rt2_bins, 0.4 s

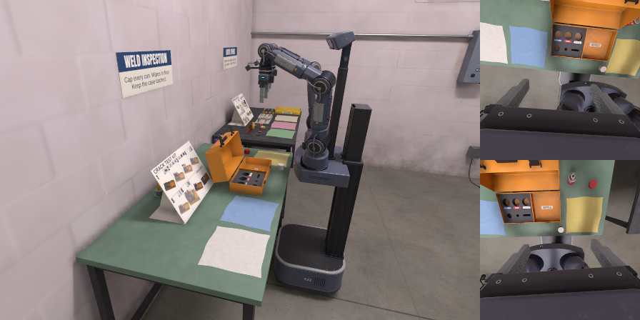R 386 -75 541, 1 1 -100, 5 -100 -1, 110. L 360 263 543, 0 0 -100, 0 -100 0, 110. Base. Camera 148 1643 804, 21 -89 -40, -97 -24 2

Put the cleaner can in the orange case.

0 170 103 92 134 115 161 0 128 128 128 128 128 128 0 128 128 128
